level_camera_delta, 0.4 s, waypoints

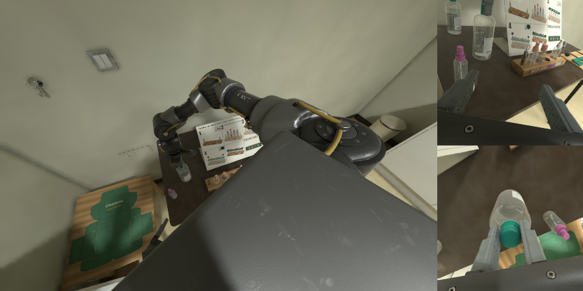R -196 683 359, 1 100 -1, 12 -1 -99, 27. L -187 717 86, 29 23 93, 95 -1 -30, 83. Base. Head -44 54. Camera 864, 0 81 58, 100 0 0

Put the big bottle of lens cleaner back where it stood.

R457501620501508500491 L499500500501500500500 B500500500 E501500
